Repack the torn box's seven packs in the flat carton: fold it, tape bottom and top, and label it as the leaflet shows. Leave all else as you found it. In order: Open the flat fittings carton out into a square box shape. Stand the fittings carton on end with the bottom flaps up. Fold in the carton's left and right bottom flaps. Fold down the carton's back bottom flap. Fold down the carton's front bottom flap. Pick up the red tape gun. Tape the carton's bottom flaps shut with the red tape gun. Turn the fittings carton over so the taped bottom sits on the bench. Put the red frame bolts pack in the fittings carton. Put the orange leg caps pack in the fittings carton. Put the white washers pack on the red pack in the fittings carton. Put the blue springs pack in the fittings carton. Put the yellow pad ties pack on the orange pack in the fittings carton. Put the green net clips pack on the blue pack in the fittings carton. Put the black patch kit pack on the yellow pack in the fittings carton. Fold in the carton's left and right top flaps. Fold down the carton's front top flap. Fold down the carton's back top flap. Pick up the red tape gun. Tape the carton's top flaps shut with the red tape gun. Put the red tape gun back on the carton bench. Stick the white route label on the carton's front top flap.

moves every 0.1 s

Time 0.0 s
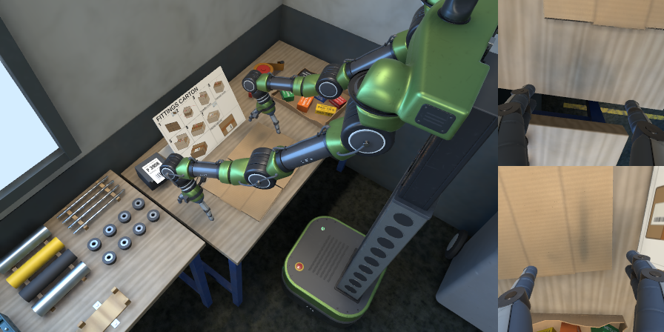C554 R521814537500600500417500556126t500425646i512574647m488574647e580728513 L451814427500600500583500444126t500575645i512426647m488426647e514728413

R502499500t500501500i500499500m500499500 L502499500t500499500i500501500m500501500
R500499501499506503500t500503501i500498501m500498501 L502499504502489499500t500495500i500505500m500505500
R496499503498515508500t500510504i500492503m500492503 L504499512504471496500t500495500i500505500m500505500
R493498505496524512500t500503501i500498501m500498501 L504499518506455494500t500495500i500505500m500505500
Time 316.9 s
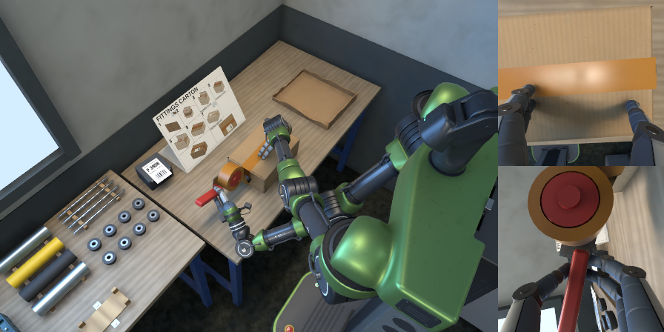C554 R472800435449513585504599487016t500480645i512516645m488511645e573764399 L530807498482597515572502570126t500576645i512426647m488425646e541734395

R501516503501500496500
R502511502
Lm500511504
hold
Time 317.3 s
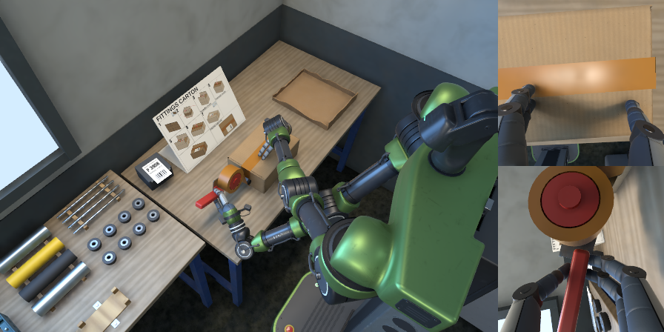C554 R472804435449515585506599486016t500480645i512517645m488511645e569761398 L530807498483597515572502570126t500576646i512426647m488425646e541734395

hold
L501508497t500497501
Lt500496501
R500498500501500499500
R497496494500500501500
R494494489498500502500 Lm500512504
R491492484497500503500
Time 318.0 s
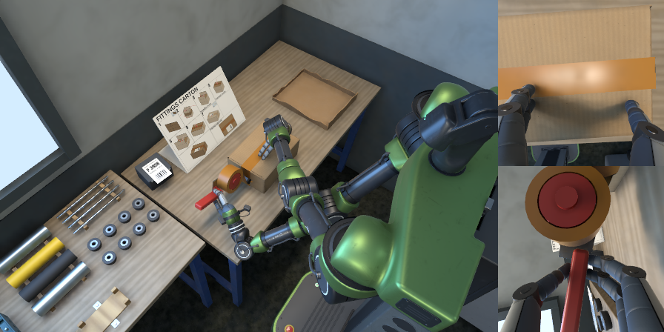C554 R471803434449515585504599485016t500481645i512516645m488512645e568760397 L530807499483597515572502570126t500575645i512426647m488425646e541735395

R491486485494501505500 L497495497
R494475490491501508500 L491473496
R499465495489501512500 L476453495m500512504
R504458497487501514500 L459441495501500500500t500499500m500502501
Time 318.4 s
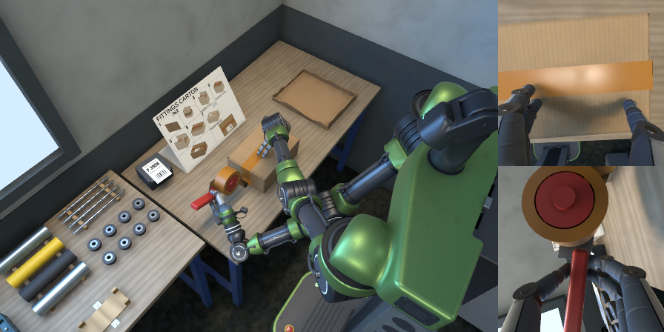C554 R468799431449519584498597477016t500481645i512516645m488512646e570762396 L529804498483598514572502570126t500573646i512426647m488434649e541737393

R511455492487501515500 L445442492t500502499m500493498
R520457485486500515500 L436447492t500503499m500491497
R530459478486500515500 L431449492501500500500m500493497
R539462474485500515500 L430450492
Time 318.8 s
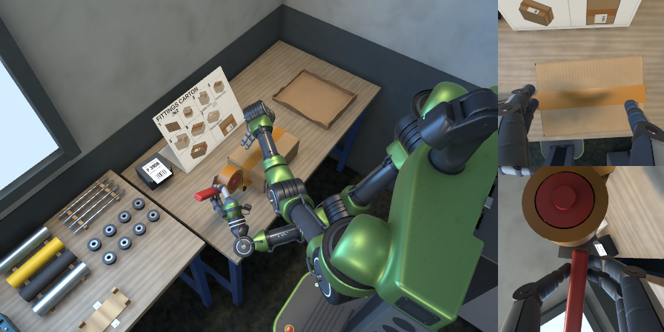C554 R473785427446524580481590460016t500481645i512516645m488512646e581768397 L509785496483597515572501570126t500575645i512426647m488428647e532734393

R545465475485501515500 L430450492501501500500m500498499
R547469480484501514500 L431450492501501500500
R547473487484501514500 L431452488502500500500
R546477494483500514500 L431454483503499500500
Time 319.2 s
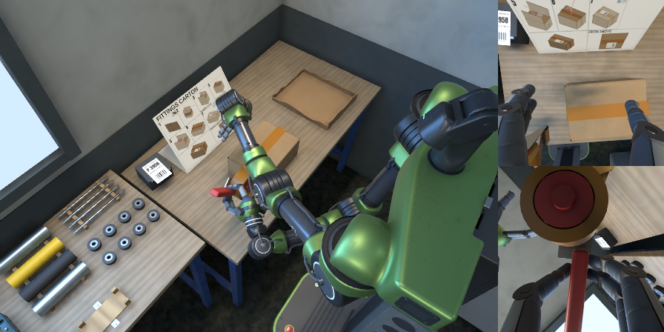C554 R487775421442530576467577445016t500481645i512516645m488512646e595773398 L487769494483597517572500569126t500575645i512426647m488426647e520725394

R544480499483500514500 L431459475505498501500
R543482503483500514500t500527487i500477490 L432464466508496501500
R543483505483500514500 L434469457510495501500
R543483506482501513500 L437475449512493501500
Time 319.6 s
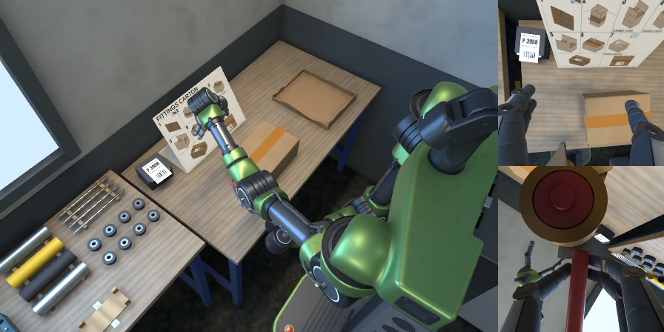C554 R500770421437535569457559431016t500481645i512516645m488513646e607775402 L465757485482596523570496571126t500575645i512426647m488426647e509724388

R543483506482501513500 L440479443513493501500
R542484506482501513500 L442482440514492502500
R542484506483500514500 L443484438515492502500
R542484506483500514500m500483493 L443485438515492501500
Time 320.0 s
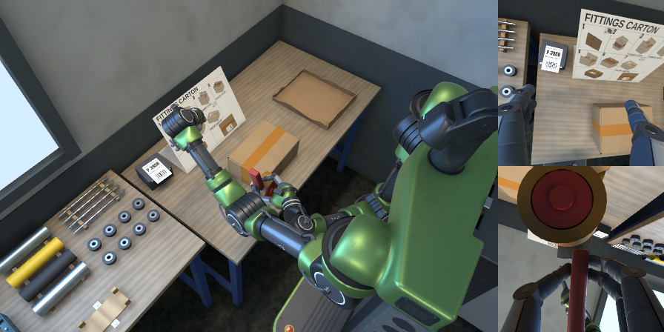C554 R512766423432539563451539422016t500481645i512516645m488513646e619776407 L448752470479592534565487575126t500575645i512426647m488426647e502735375

R543484506482500514500 L443485438515492501500
R543484506482501513500 L443485438515492501500
R536487505485501511500 L453487447513493501500
R524491503 L470491465
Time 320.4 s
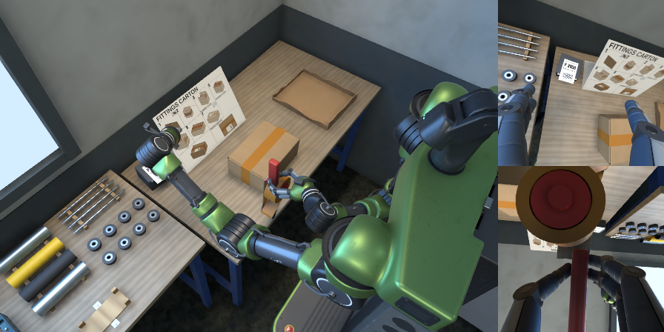C554 R526761425426540554446513417016t500481645i512516645m488513646e630775412 L428747449474584548558474577126t500575645i512426647m488426647e495741362

hold
R505498501499500501500
hold
R501499500
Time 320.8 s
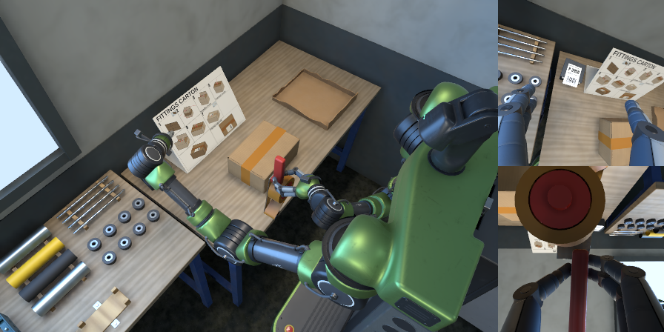C554 R529760426425540553446508416016t500481645i512516645m488513646e633775413 L425746445473582550556471577126t500575645i512426647m488426647e494742359

R498499501500500500500 L502501497500499501500
R483500511500500498500 L505509486497498502500
R465501523501500496500 L509520473494496504500
R450502534502500494500 L512528462492495504500
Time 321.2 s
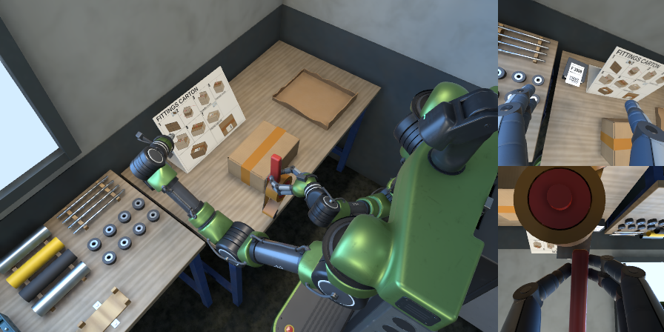C554 R525760428425541552446509416016t500481645i512516645m488513646e630775411 L426748442471583548556474579126t500575645i512426647m488426647e496745357

R446502537503499494500 L513531459492494505500
R459501528 L511523469494496503500
hold
R493499506501500499500 L505503493498499501500
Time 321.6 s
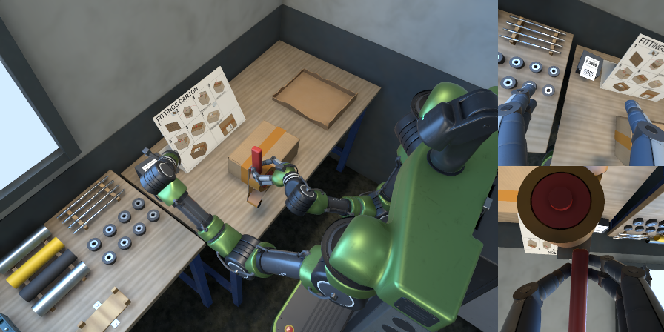C554 R510761438427544553447513416016t500481645i512516645m488513646e619776407 L428756431465585541552482583126t500575645i512426647m488426647e502753352

hold
hold
L501499500
hold
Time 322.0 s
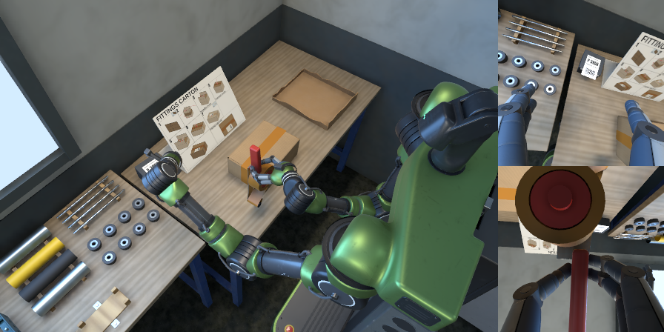C554 R510761438427544553447514416016t500481645i512516645m488513646e618776407 L429756431465585539552483584126t500575645i512426647m488426647e503753352

hold
R501499498 L500499501
L500499501
hold
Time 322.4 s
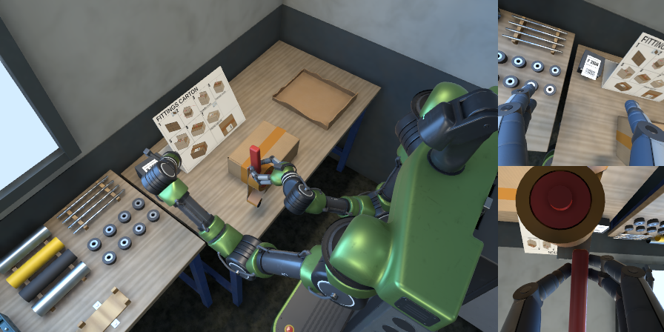C554 R510761438427544553447514416016t500481645i512516645m488513646e618776407 L428756431465585539552483584126t500575645i512426647m488426647e503753352

hold
R501498499
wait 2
R501496499 L501497499
R501489499e499491500 L502490499e499490500
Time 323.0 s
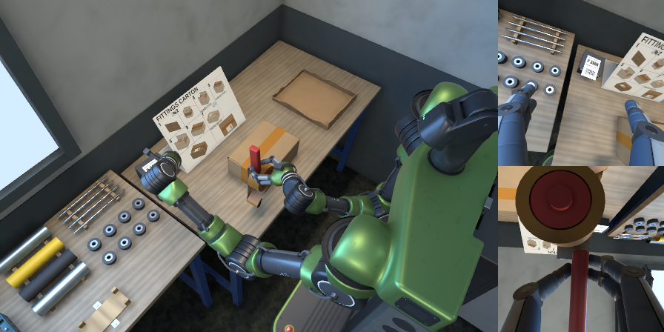C554 R509761438427544553447514416016t500481645i512516645m488513646e618776407 L428756431465585539552483584126t500575645i512426647m488426647e502753352

R501480499e499482500 L501481499e499481500
R502473499e499474500 L501473500e499473501
R502472499e500472500 L502472499e499471500
R502477500e500476500 L502477499e500476500
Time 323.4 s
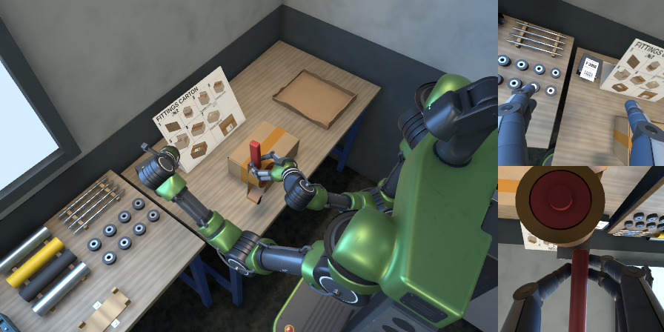C554 R510754438427543553447514416016t500481645i512516645m488513646e618770407 L428749431465585540552483584126t500575645i512426647m488426647e502746352

hold
Ri500477490m500482492
L501498500
hold
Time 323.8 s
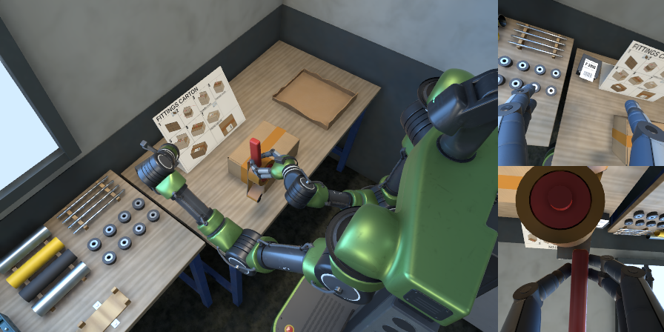C554 R509752438427544553447514416016t500481645i512516645m488513646e618766407 L428747431465585539552483584126t500575645i512426647m488426647e503743352

hold
hold
hold
B501498500
B503493500
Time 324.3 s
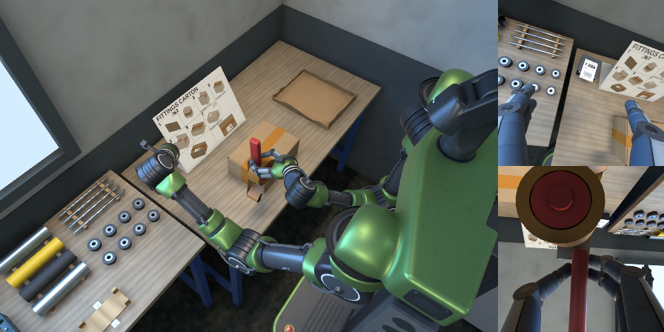C554 R510751438427543553447514416016t500481645i512516645m488513646e618766407 L428746431465585540552483584126t500575645i512426647m488426647e503743352

B506487500
B509480500
B512474500
B515468500
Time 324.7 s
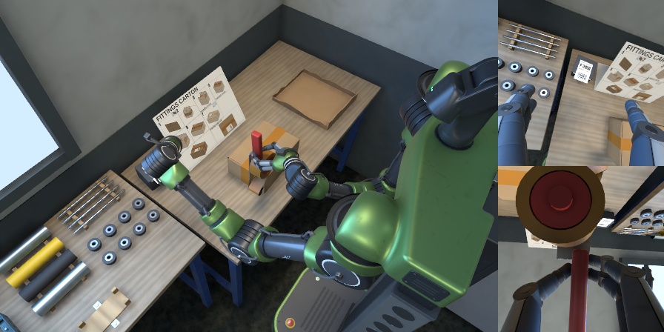C554 R511751447427544553447514416016t500481645i512516645m488513646e620766415 L430747441465585540552483584126t500575645i512426647m488426647e504743360

B517462500
B519457500
B521452500
B524448500
